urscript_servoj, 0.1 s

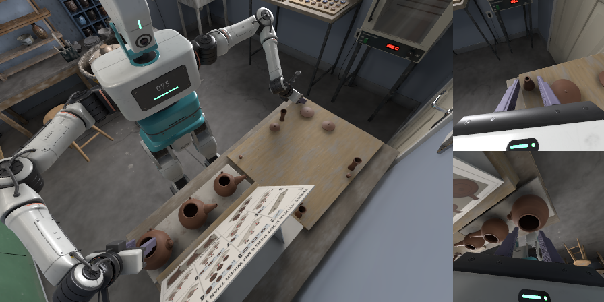R joints 110 41 -123 60 -49 99 46, 485 -328 172, -35 23 -91, -55 -84 0, 54. L joints 79 95 -111 119 -146 86 128, 289 626 36, 4 71 -71, 100 -5 1, 49. Torso joints 369. Base. Camera 758 -133 836, -48 27 -84, 60 80 -9
servoj([1.9213, 0.7232, -2.1551, 1.0522, -0.8623, 1.7204, 0.7968]) # right
rq_move(147) # right
servoj([1.3751, 1.6560, -1.9453, 2.0835, -2.5557, 1.4985, 2.2282]) # left
rq_move(158) # left
set_torso([0.369])
set_base([0.000, 0.000, 0.0000])

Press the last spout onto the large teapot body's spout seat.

rq_move(237) # left
set_base([0.000, 0.000, -0.0003])
